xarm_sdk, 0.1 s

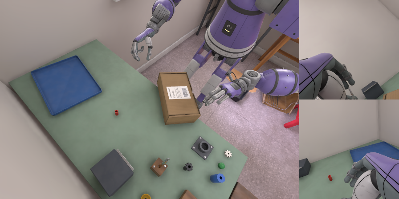R 413 -203 182, 39 59 -71, 83 -56 0, 31, tips 15 24 124, 24 70 125, 6 70 125, -10 40 66. L 386 158 182, 75 -18 -64, -62 15 -77, 22, tips 15 -28 125, 23 -65 126, 6 -65 125, -10 -40 66. Base. Camera 818 166 686, -44 -30 -85, -70 71 11
right.set_servo_cartesian([413.3, -203.4, 181.6, -179.9, -44.9, 56.2])
right.set_gripper_position(277)
right.move_thumb(15.0, 23.6, 124.0)
right.move_index(23.7, 70.1, 125.2)
right.move_middle(6.3, 69.6, 125.4)
right.move_ring(-9.9, 40.3, 66.5)
left.set_servo_cartesian([385.7, 158.3, 182.3, -129.7, 0.0, -103.8])
left.set_gripper_position(193)
left.move_thumb(15.3, -28.3, 124.6)
left.move_index(23.3, -65.0, 125.6)
left.move_middle(6.1, -65.1, 125.0)
left.move_ring(-9.7, -40.5, 65.7)
base.move(0.0, 0.0, 0.0)

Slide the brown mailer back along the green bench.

right.set_servo_cartesian([413.2, -203.4, 181.2, -179.9, -44.9, 56.2])
right.set_gripper_position(278)
right.move_middle(5.8, 69.2, 124.7)
right.move_ring(-9.9, 40.3, 66.9)
left.set_servo_cartesian([371.3, 153.1, 177.2, -130.2, 0.2, -105.8])
left.set_gripper_position(197)
left.move_thumb(15.3, -28.2, 124.8)
left.move_middle(6.1, -65.7, 124.9)
left.move_ring(-9.8, -40.3, 65.3)
